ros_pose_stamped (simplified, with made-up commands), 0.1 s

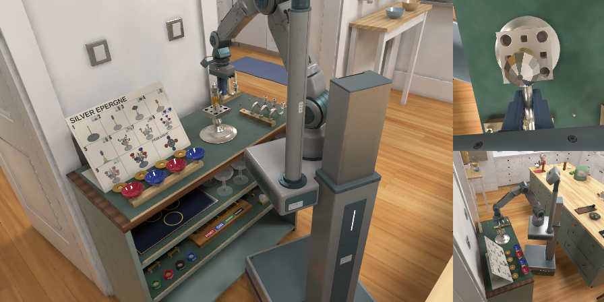R 490 180 204, -3 5 -100, 91 41 -1, 11. Base. Camera -857 609 839, 79 -25 -55, -34 -94 -7
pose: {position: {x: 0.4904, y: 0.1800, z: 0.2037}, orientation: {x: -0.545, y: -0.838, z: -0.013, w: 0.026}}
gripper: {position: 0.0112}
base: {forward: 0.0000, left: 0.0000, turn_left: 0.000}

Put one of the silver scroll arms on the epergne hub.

pose: {position: {x: 0.4896, y: 0.1799, z: 0.1991}, orientation: {x: -0.548, y: -0.836, z: -0.011, w: 0.022}}
gripper: {position: 0.0000}
